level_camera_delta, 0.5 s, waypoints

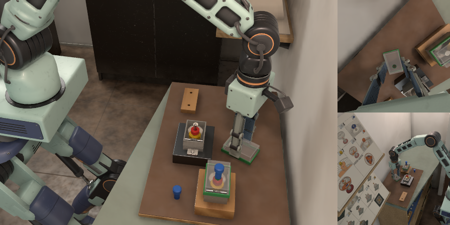R 169 613 588, 1 100 1, -58 1 -81, 46. Camera 669, 0 66 75, 100 0 0

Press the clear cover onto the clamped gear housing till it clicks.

R496465501500464500490
